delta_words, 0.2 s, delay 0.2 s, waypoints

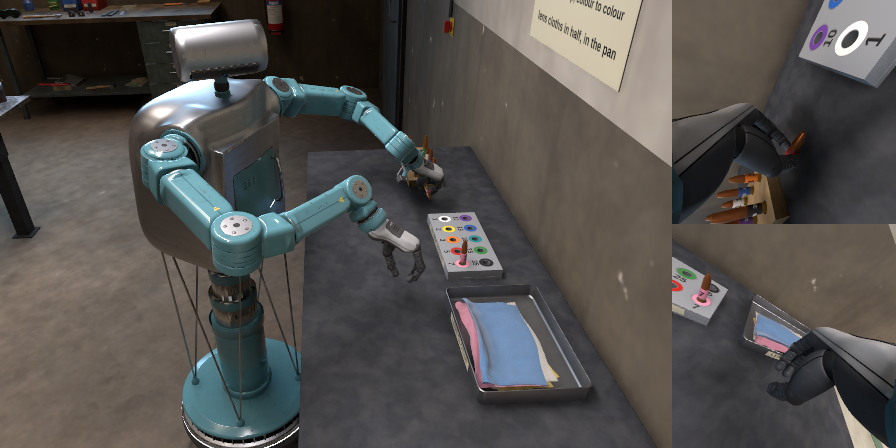R 133 725 959, 7 100 -3, 92 -7 -39, 20, tips 15 29 124, 21 64 125, 4 64 125. L 274 809 1500, -1 92 39, -100 0 -3, 3, tips 16 -34 124, 17 -59 126, 7 -45 62. Base. Camera 846, -1 52 85, 100 3 0

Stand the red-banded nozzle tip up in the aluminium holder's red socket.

R right 0 tipaway 0 open 1t500500500m500500500 L up 40 near 30 tipnear 14 close 3t501484495i502515495m500501501 B500499500
